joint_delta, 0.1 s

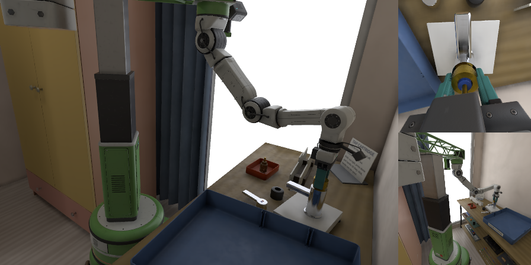R joints 45 39 9 67 -6 -105 172, 656 -490 163, 0 0 -100, 72 69 0, 44. Torso joints 598. Base. Camera 128 -1162 582, 14 93 -34, 99 -13 5

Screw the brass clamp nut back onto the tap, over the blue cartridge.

R428526642477402521504491 B500500500
